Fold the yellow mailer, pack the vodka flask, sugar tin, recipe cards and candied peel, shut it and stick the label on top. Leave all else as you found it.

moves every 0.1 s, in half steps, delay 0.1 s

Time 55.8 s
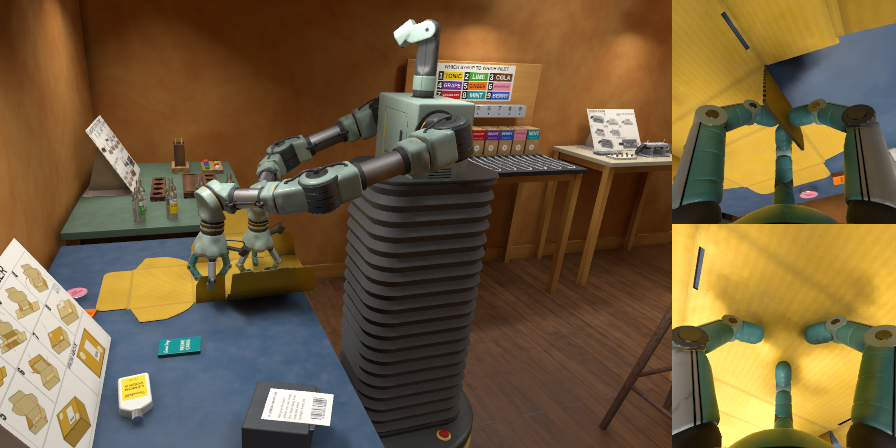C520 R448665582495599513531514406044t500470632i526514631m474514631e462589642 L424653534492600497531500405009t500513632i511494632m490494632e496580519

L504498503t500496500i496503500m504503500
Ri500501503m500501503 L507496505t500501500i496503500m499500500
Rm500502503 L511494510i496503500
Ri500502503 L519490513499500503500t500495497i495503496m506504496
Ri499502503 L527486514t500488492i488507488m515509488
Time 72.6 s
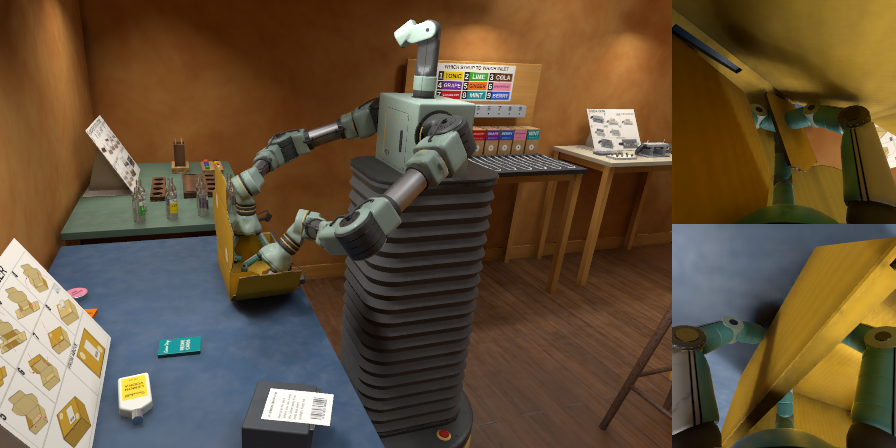C520 R437663600500600499534499406044t500471632i526517634m474517633e460587665 L447659542435572475537501407000t500510632i505495632m495495632e519598498

R496496515t500517490i480485483m520485483
R496494515t500516491i488488489m512488490
R495492513t500520490i488487491m512487492
R498490510t500518492i491490495m509490496
R500490504t500517492i489492494m511491495
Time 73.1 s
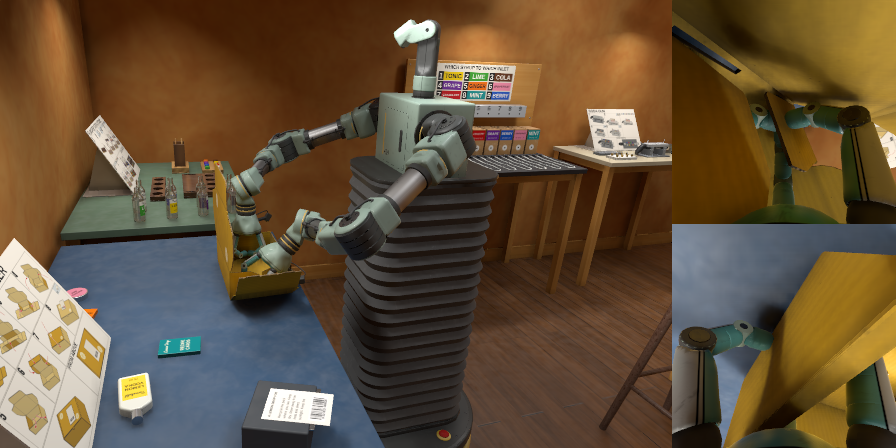C520 R436663602500600500534500406009t500482629i508507623m493507622e460587666 L447659543435572475537501407000t500510632i505495632m495495632e519598498

R500490504t500517491i487491491m513491492
Rt500518488i485489488m515489489
R500492504t500519487i484489486m515488487
R500494504t500520486i483488484m517487485
hold
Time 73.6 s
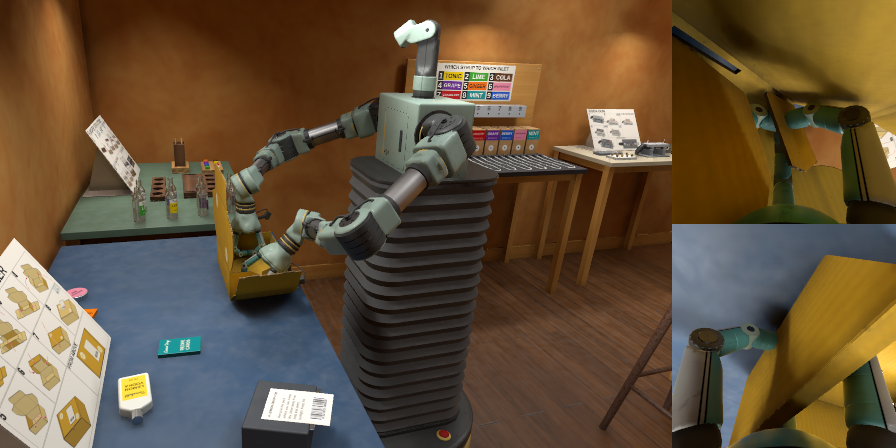C520 R436662602500600500534500406006t500485632i507506627m494506627e460586667 L447659543435572475537501407000t500510632i505495632m495495632e519598498

R500496504
R500498504t500520483i483487484m516487484
R500502504
R500504504t500516488i487490488m513490489
R499506503t500506496i495496496m505496496
R499506503t500499500i501500500m500499500
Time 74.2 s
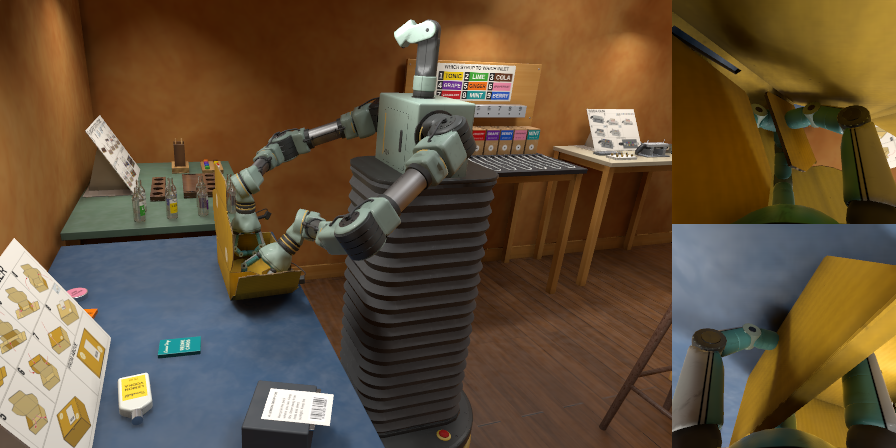C520 R436662603500600499534499406006t500486633i507507629m494507628e460586667 L447659543435572475537501407000t500510632i505495632m495495632e519598498

R499508503i500500499m499500500
R501508502t500499500i500499500
R501508502
R503506501t500497500i501500500m498500500
R503506501
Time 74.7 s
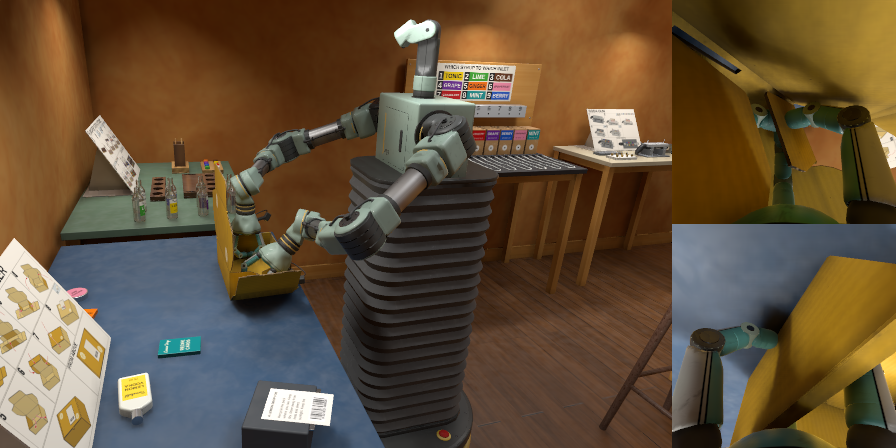C520 R436663603500600500534500406009t500484634i508508629m493508629e460587667 L447659543435572475537501407000t500510632i505495632m495495632e519598498

Rt500496500i503501500m496502500
Rt500497499i507502501m492502502
R502496499i510502502m490502503
R502492499t500497499i513503503m487503504
R502484499t500497500i509502503m492502503
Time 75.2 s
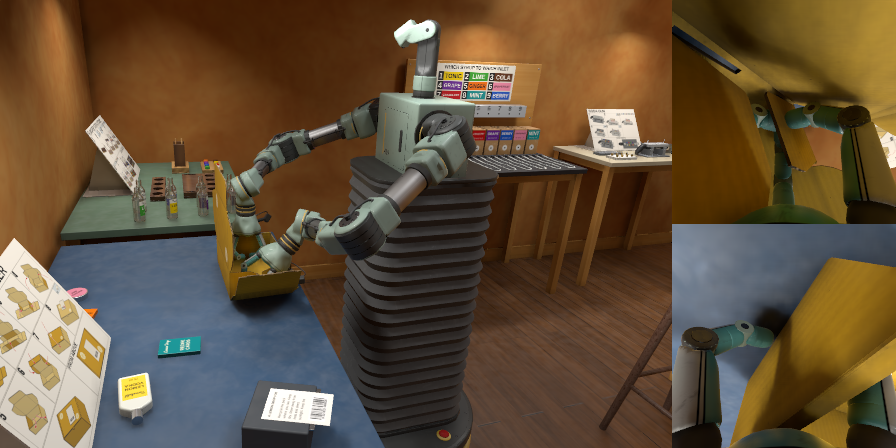C520 R436664603500600500534500406022t500480633i515510630m485510631e460588667 L447659543435572475537501407000t500510632i505495632m495495632e519598498

R502464499t500490501i509505501m491504501
R502440499t500492501i505504501
R501414497t500494500
R503396496496500497500
R502392495494500496500
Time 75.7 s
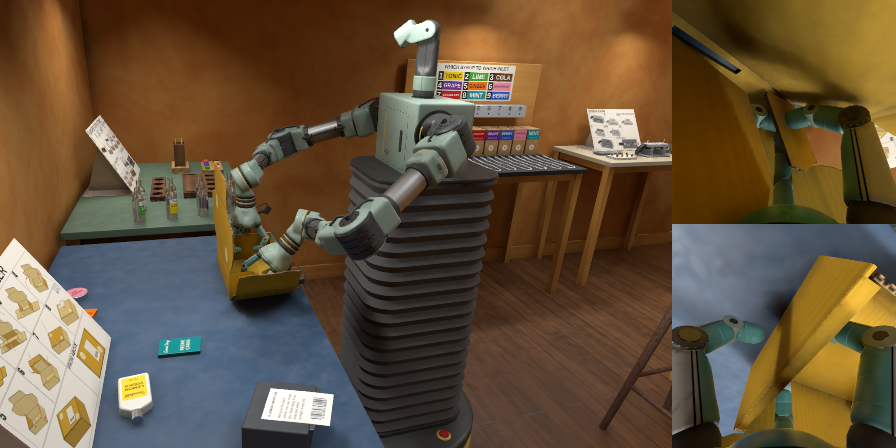C520 R436655603499600499534500406043t500470633i525515633m474514632e459583668 L447659543435572475537501407000t500510632i505495632m495495632e519598498

R504402494491500495500
R504430494
hold
R502482499
R502492499
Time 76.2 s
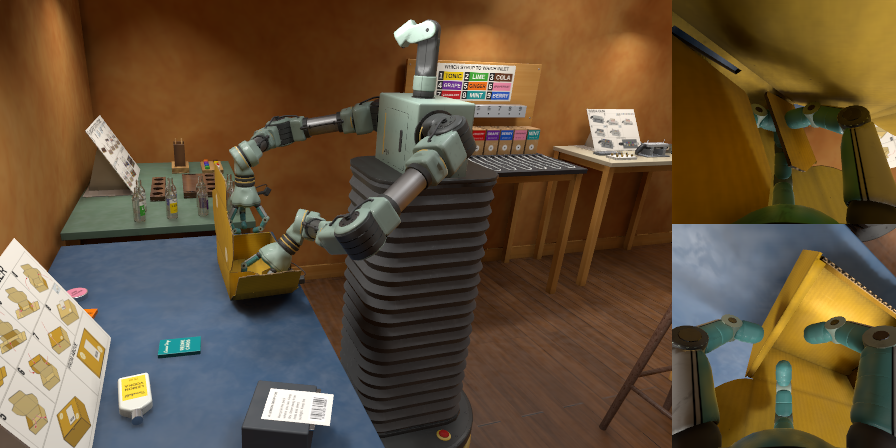C520 R436641602501600495534495406044t500470633i526515633m474515632e457574671 L447659543435572475537501407000t500510632i505495632m495495632e519598498

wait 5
R503500501
hold
hold
hold
hold
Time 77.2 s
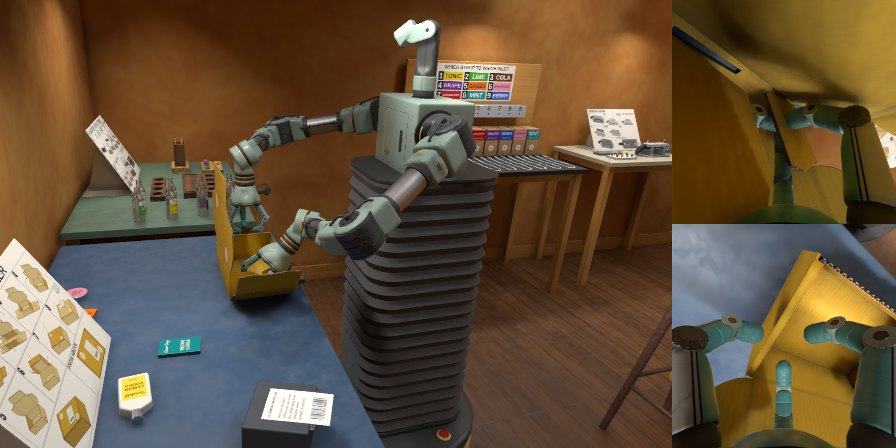C520 R437641602502600495534495406044t500470633i526515633m474515632e456574671 L447659543435572475537501407000t500510632i505495632m495495632e519598498

R506496480492500497500
R510498460485498496500
R512500447480498494500
R511506448481498493500
R509516463487498495500
R505524478
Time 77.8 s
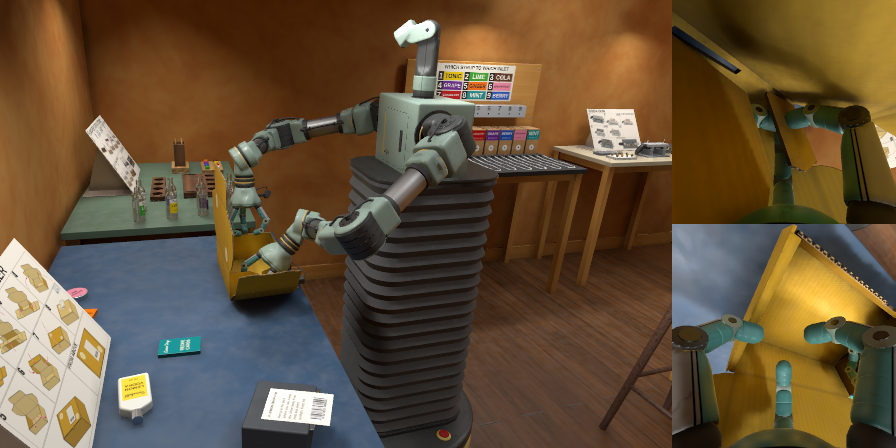C520 R438641595505599486534486407044t500470633i526515633m474515632e457576670 L447659543435572475537501407000t500510632i505495632m495495632e519598498

R504530489
R503528496
R502524499
R502520499
R504504498502500499500
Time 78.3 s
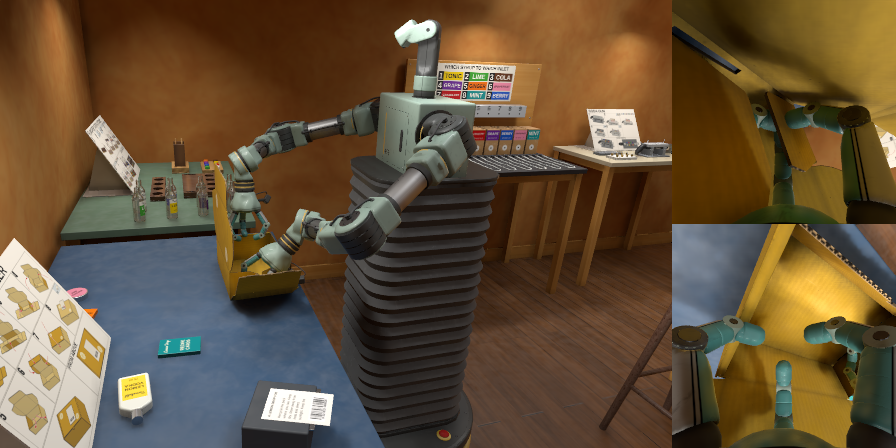C520 R438644593504599485535484407043t500471630i526515633m474515632e457579668 L447659543435572475537501407000t500510632i505495632m495495632e519598499

R502490504505500502500t500498503
R488488526510500511500t500498504
R473494551513500523500t500504502i496498500m503498500
R463514558512502534500m504498500
R464534546509502542500t500506499i496497500
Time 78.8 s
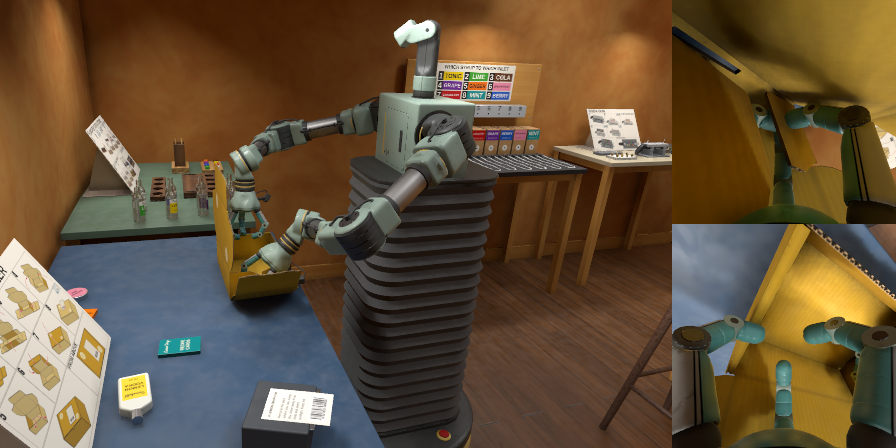C520 R436644596498600491535492407040t500472633i524514633m475514632e457577668 L447659543435572475537501407000t500510632i505495632m495495632e519598498

R467554523500502547500t500504499i496497500m504498500
R469564506490502549500i496497500m504498500
R468560493485500552500t500502500i496497500m504498500
R471548490481500553500t500503500i495497500m504498500
R478534491480500552500t500503500i495498500m504498500
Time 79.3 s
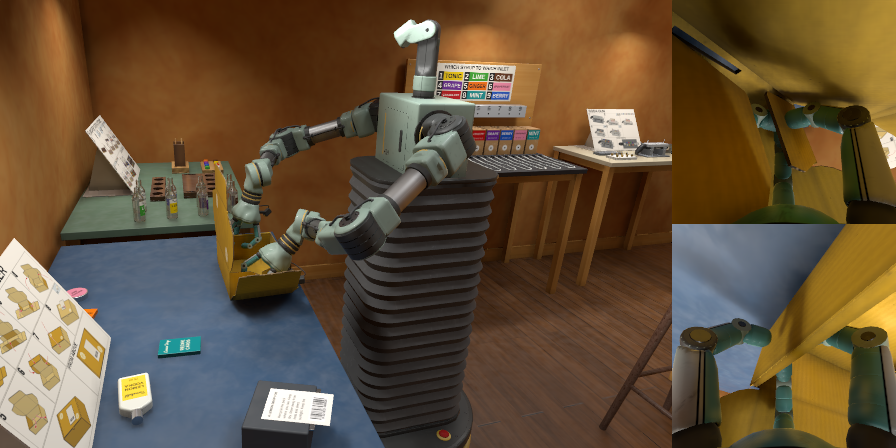C520 R429653600472596490535500406028t500478632i519511633m480511632e460584674 L447659543435572475537501407000t500510632i505495632m495495632e519598498

R488522494480500552500t500503500i495498500m504498500
R496512497481500549500t500504500i495497500m504498500
R502506499483500544500t500504500i496497500m504498500
R503504501487500533500t500504500i496496500m504497500
R503504501t500504500i496496499m504497500 Lt500485488i483512483m518512483
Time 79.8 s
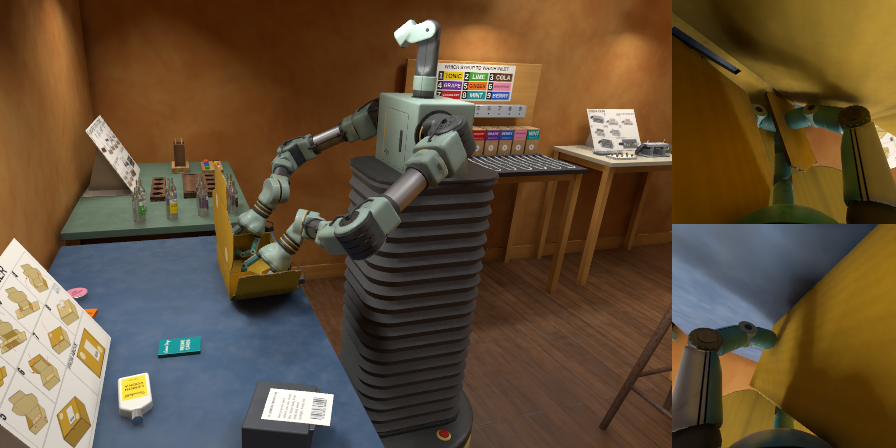C520 R425657599442579479535500406015t500483633i512508633m486509633e466595679 L447659543435572475537501407000t500510632i505495632m495495632e519598498

R500506500t500502500i495496499m499500500 Lt500495496i494504495m507505495
R502510499t500503497i495496495m504497496 Lt500501500i501500500m499500500
Rt500510492i486490487m514491488 Lt500502500i502499500m498499500
R500512500t500516488i480486478m522487480 Lt500504500i502498500m497498500
Rt500517487i480485478m520486480 Lt500504500i503498500m497498500
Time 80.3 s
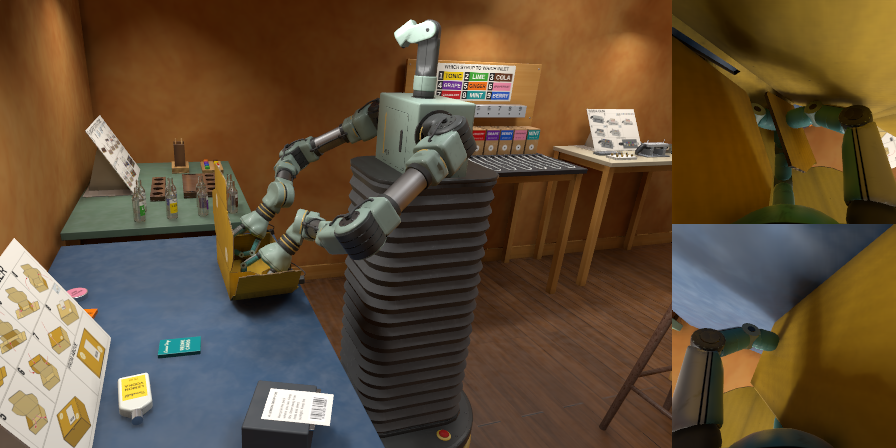C520 R425658599438575476535500406007t500486631i506507631m492508630e468598681 L447659542435572475537501407004t500511632i507494632m493494633e519598499

Rt500518487i482484480m518485483 L504504500497498504500t500505500i505498500m496498500
R503510501501502502500m519486481 L518484505502500490500t500511501i512495500m489495500
L535458512507502477500t500517502i517492500m484492500e488462484
Ri482483480 L545432516514504464500
L549412514519506456500t500507501
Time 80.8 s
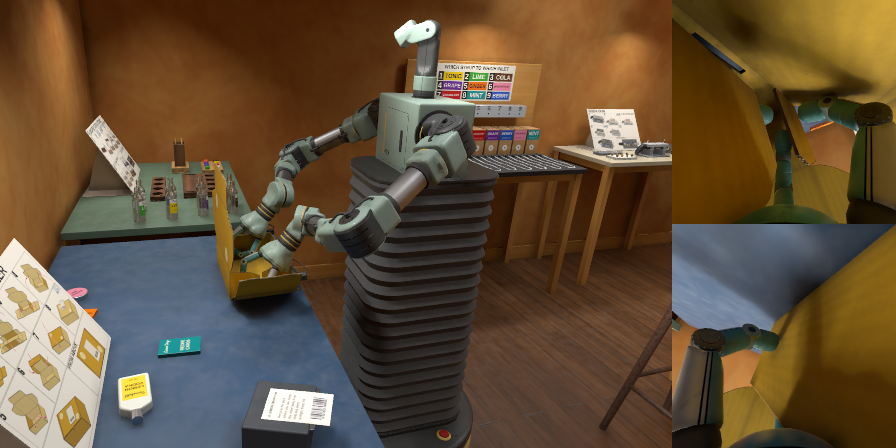C520 R425658599438575476536500407006t500486631i505508631m493508630e468598681 L449658543439575476537500407027t500524633i517489632m483489632e518597498

L541408498523504447500
L530406483527504440500t500499499
L518408469529502435500m499500500
Rt500518486i483482480 L511410459532502433500
L513416445533502440500
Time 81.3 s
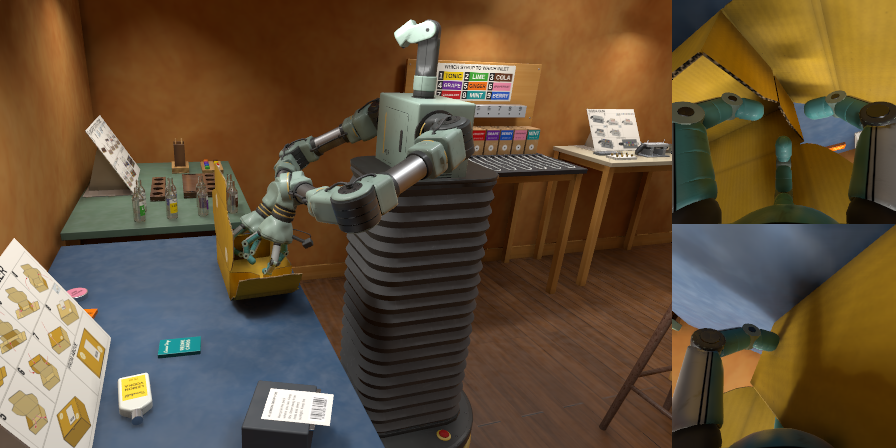C520 R425658599438575476536500407006t500486632i505507631m493508630e468598681 L458642542471595490535501406044t500530633i526485632m474485633e515580491

L519426429531502449500
L530444406527502469500
L542464384522502485500
L549480367518502496500
Ri484481481 L555492360516500501500
